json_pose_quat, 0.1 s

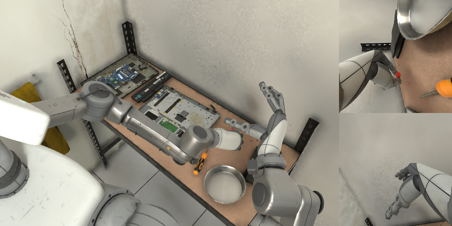R 470 -319 395, 59 80 -10, 76 -51 40, 104, tips 9 -10 133, 25 112 135, 7 113 135, -11 113 131. L 612 -282 45, 76 8 -65, -10 99 1, 1, tips 16 -38 134, 18 -63 137, 7 -47 69, -11 -37 71. Camera -41 -362 951, 57 29 -77, 40 -92 -5
{"right": {"position": [0.470, -0.319, 0.395], "rotation": [0.172, -0.579, -0.465, -0.647], "gripper": 0.104, "thumb": [0.009, -0.010, 0.133], "index": [0.025, 0.112, 0.135], "middle": [0.007, 0.113, 0.135], "ring": [-0.011, 0.113, 0.131]}, "left": {"position": [0.612, -0.282, 0.045], "rotation": [0.418, -0.045, 0.907, 0.025], "gripper": 0.001, "thumb": [0.016, -0.038, 0.134], "index": [0.018, -0.063, 0.137], "middle": [0.007, -0.047, 0.069], "ring": [-0.011, -0.037, 0.071]}}

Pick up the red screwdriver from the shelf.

{"left": {"position": [0.611, -0.281, 0.049], "gripper": 0.000, "thumb": [0.022, -0.056, 0.128], "index": [0.021, -0.041, 0.128], "ring": [-0.011, -0.037, 0.070]}}
